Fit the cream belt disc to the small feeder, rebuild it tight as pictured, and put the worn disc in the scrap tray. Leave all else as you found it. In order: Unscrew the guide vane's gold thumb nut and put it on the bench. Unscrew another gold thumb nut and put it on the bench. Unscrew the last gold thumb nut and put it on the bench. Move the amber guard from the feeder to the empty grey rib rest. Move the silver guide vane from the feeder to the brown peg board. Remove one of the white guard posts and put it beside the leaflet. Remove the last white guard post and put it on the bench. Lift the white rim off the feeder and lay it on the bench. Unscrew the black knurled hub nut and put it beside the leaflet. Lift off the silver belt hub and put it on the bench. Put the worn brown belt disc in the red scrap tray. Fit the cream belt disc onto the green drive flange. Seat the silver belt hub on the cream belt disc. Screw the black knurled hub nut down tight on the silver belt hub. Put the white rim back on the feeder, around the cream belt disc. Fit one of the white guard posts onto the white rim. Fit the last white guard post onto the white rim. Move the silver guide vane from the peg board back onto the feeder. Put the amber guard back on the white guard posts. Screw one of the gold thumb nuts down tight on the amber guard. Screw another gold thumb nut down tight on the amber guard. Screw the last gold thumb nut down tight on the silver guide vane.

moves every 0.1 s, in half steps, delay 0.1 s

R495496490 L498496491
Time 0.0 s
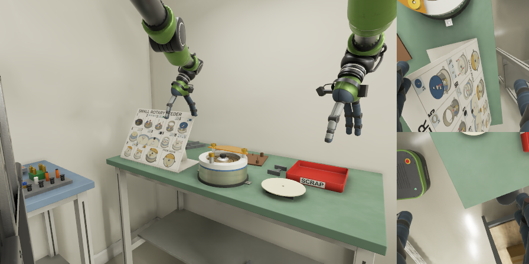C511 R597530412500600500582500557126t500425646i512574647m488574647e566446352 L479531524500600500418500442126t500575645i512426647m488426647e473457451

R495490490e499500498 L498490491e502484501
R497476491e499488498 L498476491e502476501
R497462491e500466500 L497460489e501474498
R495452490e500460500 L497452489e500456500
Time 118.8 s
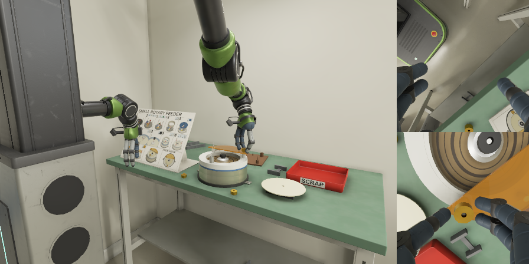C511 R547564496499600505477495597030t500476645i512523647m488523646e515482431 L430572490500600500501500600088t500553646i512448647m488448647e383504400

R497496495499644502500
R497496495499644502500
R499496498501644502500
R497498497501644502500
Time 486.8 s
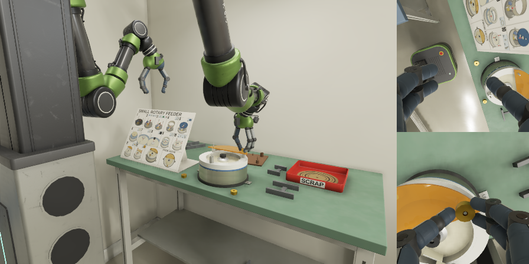C511 R547564496503600496559495419019t500482645i512518647m488518647e515498408 L454501510499600500588501548057t500537646i512463647m488463647e413510449

R510454488500484500500i500506499 L628496442496542505500t500489500i500512500m500512500
R513462485500458500500i500504500m500503500 L622522442497542503500t500496499i500504500m500503500
R516480480500428500500 L600550453498534501500t500497500i500503500m500502500
R522492475502402501500t500499500 L569572466500522500500t500496499i500503499m500503499
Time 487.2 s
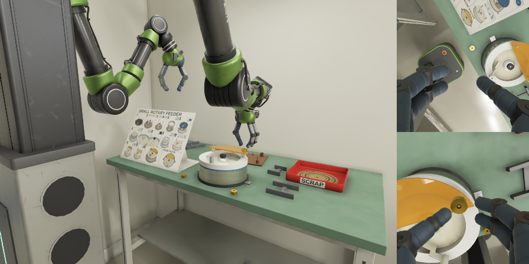C511 R548558495504600496569495428029t500477645i512523646m488523647e516498408 L475501501496600499597505526036t500526645i512474647m488473647e422508453

R528498475502386501500 L539586480t500490497i500508498m500508498
R537498480505374497500 L516592490t500498500i500502500m500502500
R543500488509370492500 L504592495t500494498i500505499m500505499
R549504496512368489500 L499590498t500505502i500498501m500499501
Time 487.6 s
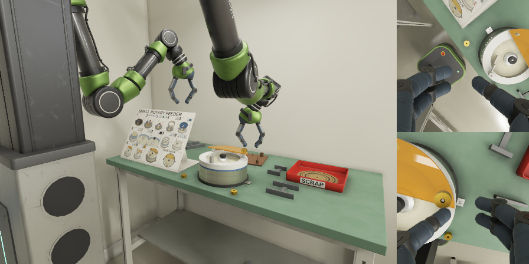C511 R554558491506600502599494485030t500476645i512524647m488523647e522493413 L482514498495600499598505519025t500520644i512478646m488478646e420509447

R552506501511370483500 L499588498m500499501
R556508502511370478500 L499588498500500500500
R553506497505370476500 L499588498
R548504487499370475500 L499588498
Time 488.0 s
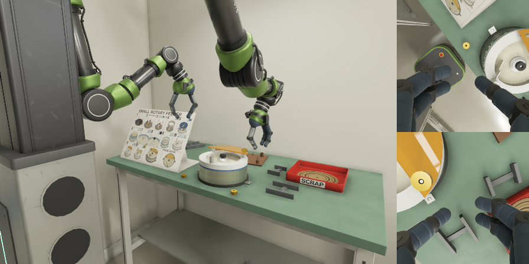C511 R563559492510598515581483556030t500476645i512524647m488523647e527486420 L482530498495600499598505519030t500524646i512477646m488477647e414511440

R542498473490370476500 L499588498
R532496455483370480500 L497588497
R524494442475368484500 L497588497
R516490434472368489500 L499586498
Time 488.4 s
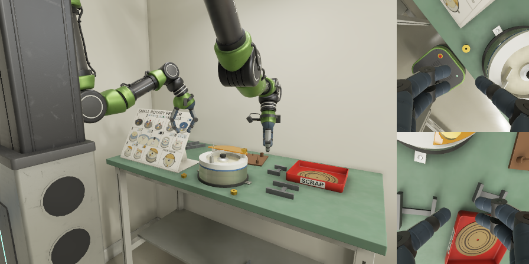C511 R571559488509598518518480596030t500476645i512524647m488523647e526485421 L482545498495600499598505519031t500525646i512477646m488477647e410512436

R511490428470368495500 L499586498
R510492426473368500500 L499586498
R512494431477368501500 L498588499
R516496438484368499500 L498588499
